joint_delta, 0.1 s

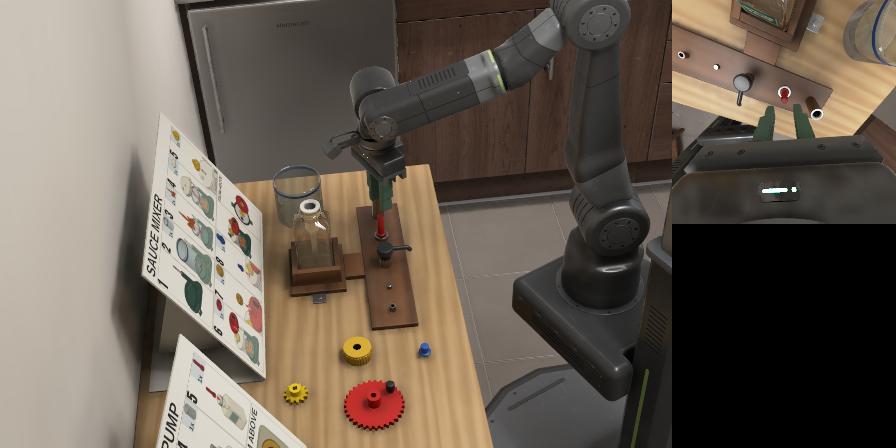R joints -66 17 90 0 73 -24, 281 346 104, -1 0 -100, 100 0 -1, 26. Torso joints 334. Base. Camera -933 1049 1278, 67 -34 -66, -50 -86 -7

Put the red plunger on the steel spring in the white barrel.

R500502504500494497500 B500500500
